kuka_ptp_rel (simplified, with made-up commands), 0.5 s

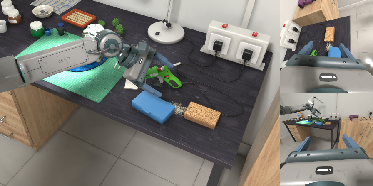R joints 9 34 70 -60 80 -99, 559 -354 206, 34 94 -10, 94 -34 3, 110. L joints 17 26 78 -131 50 -66, 711 414 168, 74 -24 -63, -59 -67 -45, 91. Torso joints 876. Camera 421 -238 807, 22 68 -70, 96 -30 2

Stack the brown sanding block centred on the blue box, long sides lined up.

R: PTP_REL {A1 -0.37, A2 0.19, A3 0.56, A4 0.25, A5 -0.24, A6 0.04}
L: PTP_REL {A1 20.79, A2 -6.07, A3 -30.82, A4 -7.51, A5 12.06, A6 6.10}
